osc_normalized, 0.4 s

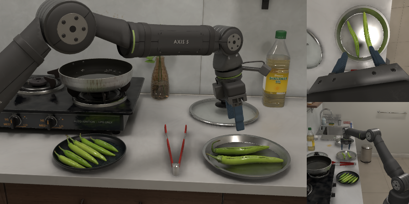R 775 -187 974, 17 -11 -98, -57 -82 0, 68. Camera -9 -779 1405, 60 71 -37, 77 -64 0

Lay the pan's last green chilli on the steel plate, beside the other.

[-0.169, 0.034, 0.292, -0.001, -0.004, 0.000, -0.52]
